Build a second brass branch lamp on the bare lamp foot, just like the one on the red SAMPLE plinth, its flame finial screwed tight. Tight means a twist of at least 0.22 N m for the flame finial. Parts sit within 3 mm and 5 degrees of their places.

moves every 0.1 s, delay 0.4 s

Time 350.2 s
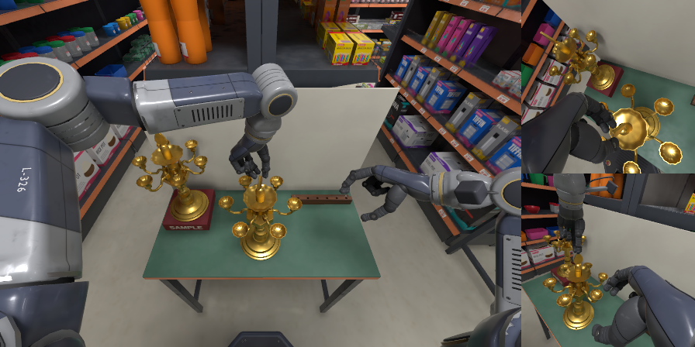C547 R549593316447585495462482591056t515512624i524582625m507583626r490541566l479539560e598612245 L495596343529594483581466452013t515468624i524440626m506439626r490460566l478461560e429532312 E500547

L497527499
L499521500500516500500e496509502
L500507502500540500500e489501498
L501499502500551499500e484502497
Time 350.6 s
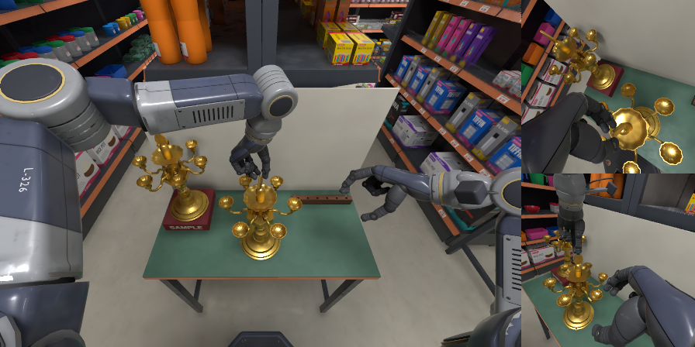C547 R549593316447585495462482591056t515512624i524582625m507583626r490541566l479539560e598612245 L495598342529594483581466453013t515468624i524440626m506439626r490460566l478461560e429532312 E500547

L503499500500553499500
L504499499500553500500t500499500e485508498
L504499499500554500500i500502499e486508498
L504500498500554499500e486510498
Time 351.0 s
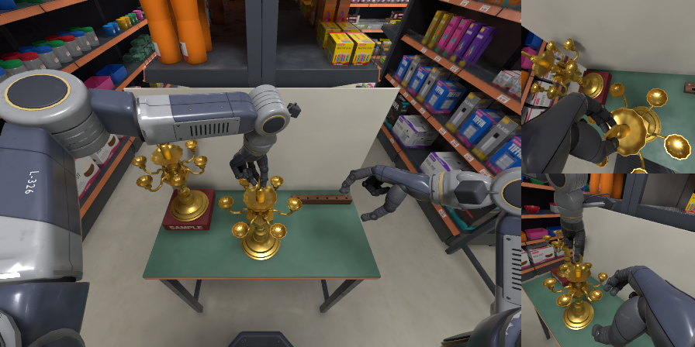C547 R549593316447585495462482591056t515512624i524582625m507583626r490541566l479539560e598612245 L495605343521594473560466427014t515468624i524439626m506439626r490460566l478461560e427536312 E500547

L504499497501553499500
L503499496501553500500i500503499
L502499495500553500500e496518502
L501500495500554500500e501516503
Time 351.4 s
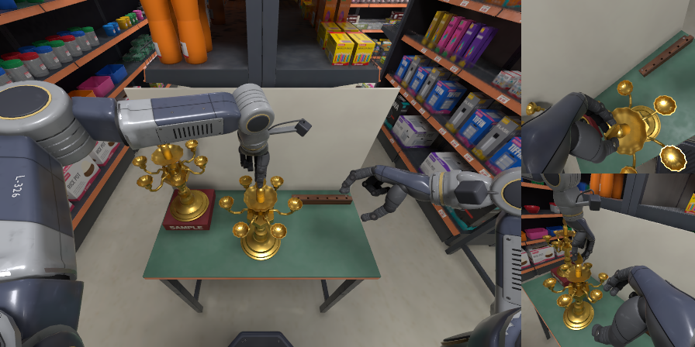C547 R549593316447585495462482591056t515512624i524582625m507583626r490541566l479539560e598612245 L496605343495594465488465407014t515467624i524438626m506439626r490460566l478461560e420539311 E500547

L501500494500554500500e504519504
L500499494500553500500i500504499e509516505
L499499494500553500500e512512505
L498500495500554500500e514511505
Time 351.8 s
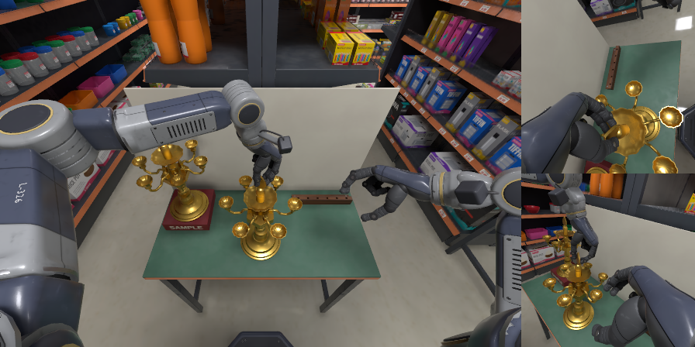C547 R549593316447585495462482591056t515512624i524582625m507583626r490541566l479539560e598612245 L496604343472594479425465444013t515467624i524438625m506439626r490460566l478461560e417546312 E500547

L496500495500554500500e515510505
L496499496500553500500e516505504
L496497497500545500500e516502504
L498483499500506500500e503493500
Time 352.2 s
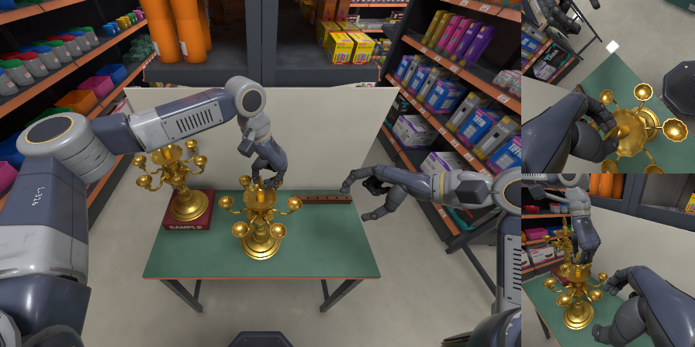C547 R549593316447585495462482591056t515512624i524582625m507583626r490541566l479539560e598612245 L497604342466594506408465516013t515467624i524439625m506439626r490460566l478461560e420552314 E500547

L500471501500465500500e492483497
L500478503500445500500e486483495
L500492503500441500500i500499501e484488494
L499499503501442500500i500498501e485489494
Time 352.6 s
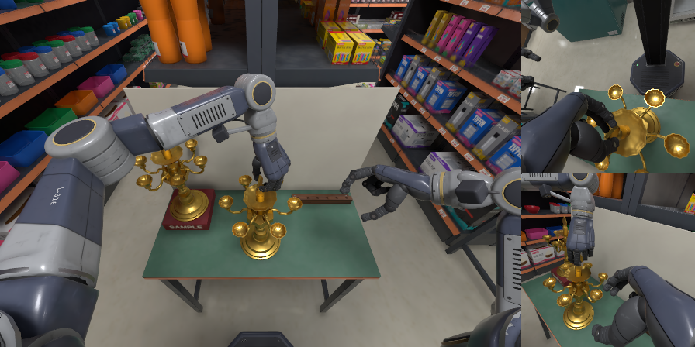C547 R549593316447585495462482591056t515512624i524582625m507583626r490541566l479539560e598612245 L496603341477594525438466570013t515468624i524440625m506439626r490460566l478461560e426555316 E500547

L499500503501442500500e486486493
L498500503500441499500i500499500e490481493
L497500502500441499500i500499500
L496499501500442500500e502478495
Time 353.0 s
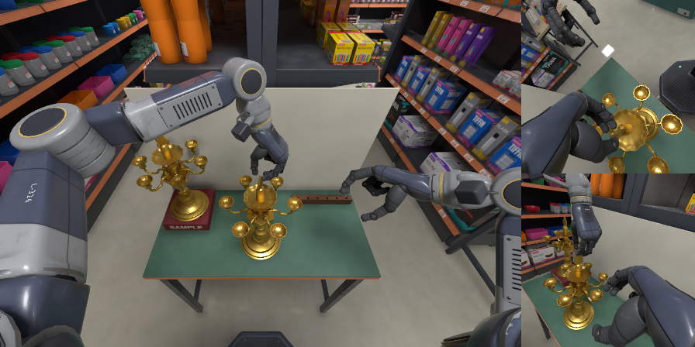C547 R549593316447585495462482591056t515512624i524582625m507583626r490541566l479539560e598612245 L496596342465594501406465504012t515467624i524441625m506439626r490460566l478461560e421548314 E500547

L496499500500442500500e507478496
L496499500500441500500e511481498
L496500499500441500500e514489501
L496500499500441500500e515499504
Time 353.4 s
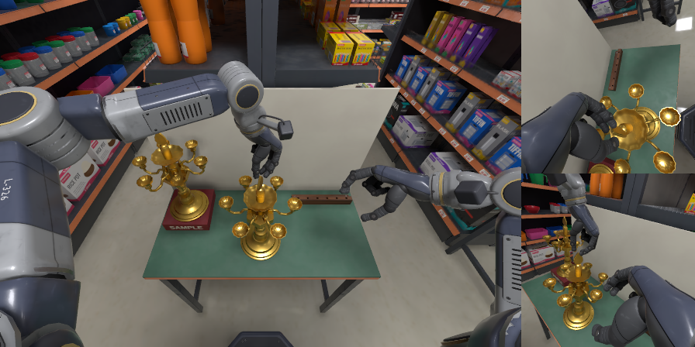C547 R549593316447585495462482591056t515512624i524582625m507583626r490541566l479539560e598612245 L496596343477594474438466429013t515467624i524439625m506439626r490460566l478461560e417541311 E500547

L496499498500441500500e517501505
L496499497500442500500e519497504
L496502496500446500500e518498504
L497516497500466500500e511507505
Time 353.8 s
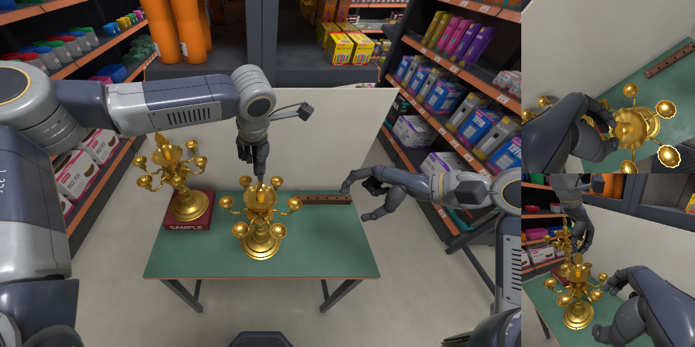C547 R549593316447585495462482591056t515512624i524582625m507583626r490541566l479539560e598612245 L496596343506594466516466407013t515467624i524439625m506439626r490460566l478461560e421532310 E500547

L498528498500492500500
L500521500500523500500
L501507502500547500500e487505499
L502500501500557500500e483503497
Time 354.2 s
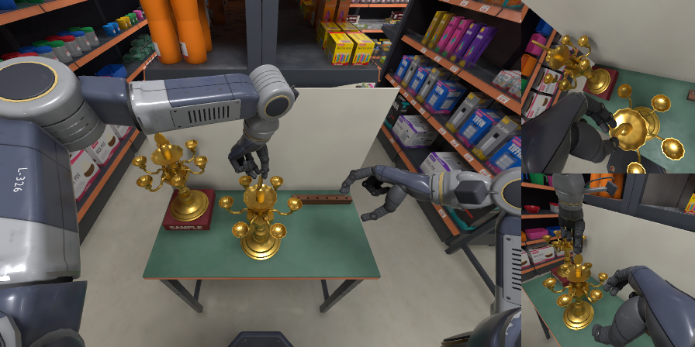C547 R549593316447585495462482591056t515512624i524582625m507583626r490541566l479539560e598612245 L495598343529594481578466448013t515467624i524439625m506439626r490460566l478461560e428532311 E500547

L504499499501559500500
L504499499500559500500e483512498
L504499498500558499500i500502499e485512498
L505499497500558499500e487515499
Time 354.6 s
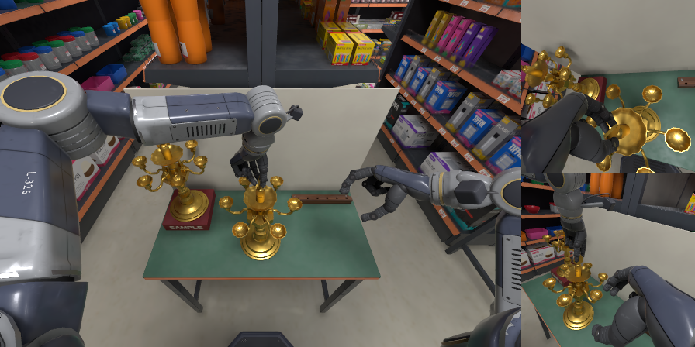C547 R549593316447585495462482591056t515512624i524582625m507583626r490541566l479539560e598612245 L495605343518594470549465420013t515467624i524438626m506439626r490460566l478461560e426536312 E500547

L504500496500559500500i499503499e492518501
L503499495500559500500e498520503
L502499494500559499500i499504499e502521504
L500500493500559499500e504520504
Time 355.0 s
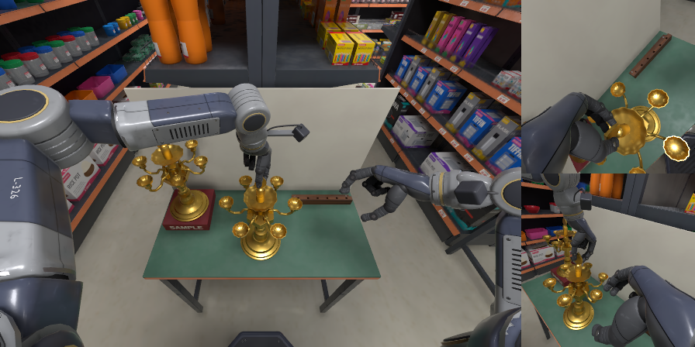C547 R549593316447585495462482591056t515512624i524582625m507583626r490541566l479539560e598612245 L496605343489594467469465411014t515467624i524437626m506439626r490460566l478461560e419540311 E500547

L499500494501558500500e510515505
L498499494501558500500i500503500e515512506
L497499494500559500500e517511506
L496500495500559500500i501503500e520507506
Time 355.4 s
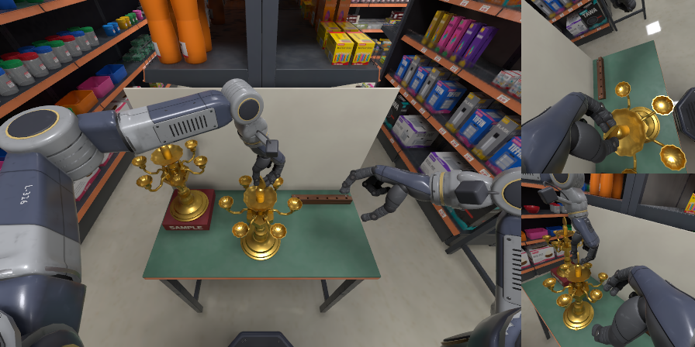C547 R549593316447585495462482591056t515512624i524582625m507583626r490541566l479539560e598612245 L497605342468594488411466469013t515467624i523438625m506439626r490460566l478461560e417548312 E500547

L496497496500551500500e519502505
L498483499500509500500e506492501
L500471502500465500500i500502499e492484497
L500478503500445500500e486484495
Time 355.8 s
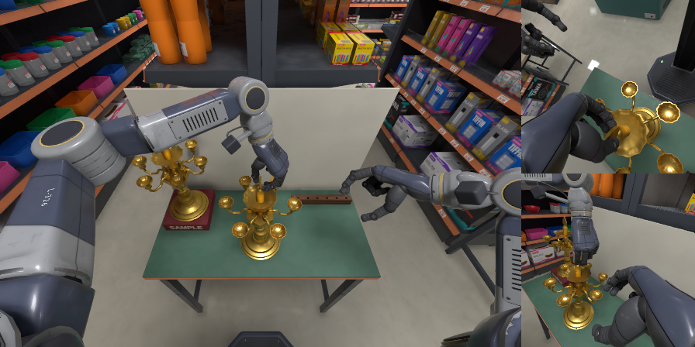C547 R549593316447585495462482591056t515512624i524582625m507583626r490541566l479539560e598612245 L496605341471594518420466549013t515467624i523439626m506439626r490460566l478461560e422554315 E500547

L500492502500442500500i500499500e484488494
L499500503500442500500i500498500e486487494
L499500503500445500500
L499499501500466500500
